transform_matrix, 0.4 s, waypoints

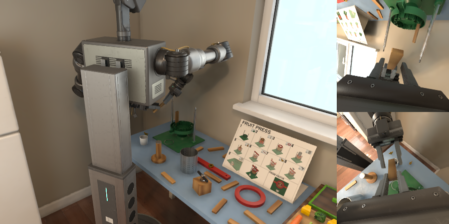R 431 -30 1064, -35 51 -79, 82 57 0, 23. L 402 12 1035, 56 -80 -21, 82 57 0, 46. Base. Camera -985 -715 1667, 83 39 -40, 43 -90 1
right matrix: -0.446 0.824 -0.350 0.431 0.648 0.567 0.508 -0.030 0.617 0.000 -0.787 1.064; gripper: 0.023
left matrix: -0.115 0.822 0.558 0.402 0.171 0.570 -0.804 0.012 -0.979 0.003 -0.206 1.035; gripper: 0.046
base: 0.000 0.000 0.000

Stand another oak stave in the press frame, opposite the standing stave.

right matrix: -0.317 0.896 -0.310 0.454 0.820 0.424 0.385 -0.066 0.477 -0.132 -0.869 1.061; gripper: 0.000
left matrix: -0.115 0.822 0.558 0.400 0.171 0.570 -0.804 0.040 -0.979 0.003 -0.206 1.048
